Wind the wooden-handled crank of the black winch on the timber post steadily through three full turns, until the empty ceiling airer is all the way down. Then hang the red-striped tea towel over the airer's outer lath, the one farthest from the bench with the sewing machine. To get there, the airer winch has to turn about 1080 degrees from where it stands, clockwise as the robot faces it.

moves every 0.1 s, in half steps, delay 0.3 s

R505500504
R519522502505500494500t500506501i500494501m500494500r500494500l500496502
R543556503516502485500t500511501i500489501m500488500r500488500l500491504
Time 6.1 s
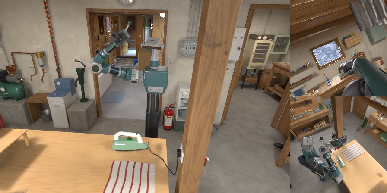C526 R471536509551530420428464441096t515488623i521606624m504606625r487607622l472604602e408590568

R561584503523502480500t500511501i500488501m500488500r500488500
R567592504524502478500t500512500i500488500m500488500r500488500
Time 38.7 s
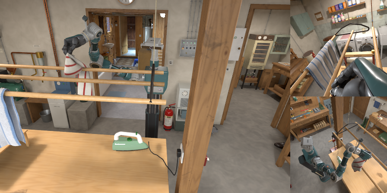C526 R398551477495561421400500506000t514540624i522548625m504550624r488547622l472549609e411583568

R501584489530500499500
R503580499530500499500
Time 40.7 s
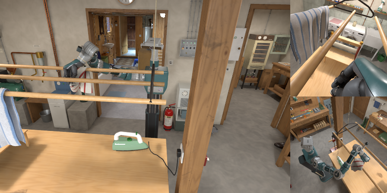C526 R397590471497591459400500506000t514540624i522549625m504550624r488547622l472549609e412589560

Rt501480501i500523500m501518501r500521500l500521500
Rt502477502i500522500m501517502l501517499
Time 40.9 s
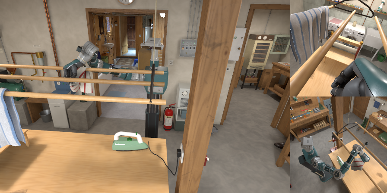C526 R397590471497591459400500506000t514540624i521549625m504550624r488547622l472549609e412589560

Rt501484501m500512501r501509499
Rt500495500i500504500l501505499
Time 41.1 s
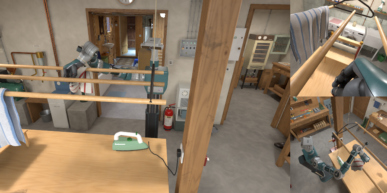C526 R397590471497591459400500506000t513541623i521552625m504554624r487556623l471557610e412589560

hold
hold
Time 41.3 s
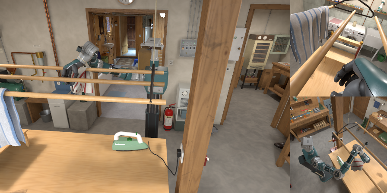C526 R397590471497591459400500506028t515525624i521569626m504567625r487568622l471571610e412589560

hold
R504484506496500500500
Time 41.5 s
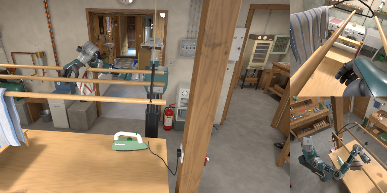C526 R397590471497591459400500506038t515520624i521574625m504572625r488573622l472574609e412589560

R506442512484500501500
R505402518472500502500
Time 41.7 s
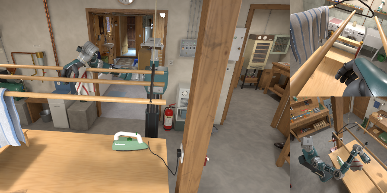C526 R397590471497591459400500506038t515520624i521573626m504573625r488574622l472576609e412589560

R505382522468500502500
R506384525466500501500
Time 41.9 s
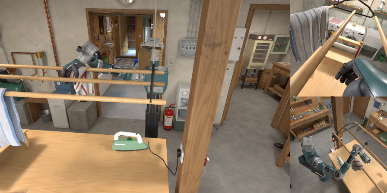C526 R397589471497591458400500506038t515520624i521573626m504573625r488574622l472576609e412589561

R506394529468500502500e501474525
R507406541468500502500
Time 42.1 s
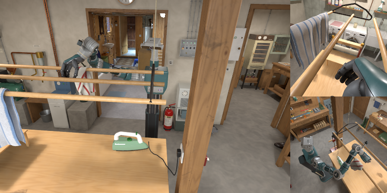C526 R397580472497587450400500506038t515520624i521573626m504573625r488574622l472576609e412587562

R506420561470500501500
R507434581472500502500
